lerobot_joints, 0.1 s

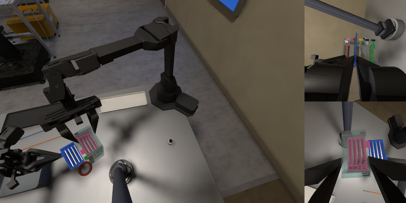R joints 71 7 80 25 82 79, 122 -33 256, -33 32 -89, 21 94 26, 50. L joints 51 1 114 80 73 -22, 150 59 243, -60 -75 -28, 17 22 -96, 2. Camera -121 -56 653, 30 -43 -85, -82 -57 0
{"right_j1.pos": 70.7, "right_j2.pos": 6.6, "right_j3.pos": 80.1, "right_j4.pos": 25.2, "right_j5.pos": 81.8, "right_j6.pos": 79.1, "right_grip.pos": 75, "left_j1.pos": 50.6, "left_j2.pos": 0.7, "left_j3.pos": 114.3, "left_j4.pos": 79.7, "left_j5.pos": 72.9, "left_j6.pos": -21.6, "left_grip.pos": 3}

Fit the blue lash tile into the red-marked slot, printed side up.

{"right_j1.pos": 70.7, "right_j2.pos": 6.6, "right_j3.pos": 80.1, "right_j4.pos": 25.2, "right_j5.pos": 81.8, "right_j6.pos": 79.1, "right_grip.pos": 68, "left_j1.pos": 51.5, "left_j2.pos": 1.3, "left_j3.pos": 113.5, "left_j4.pos": 80.1, "left_j5.pos": 72.3, "left_j6.pos": -21.4, "left_grip.pos": 0}
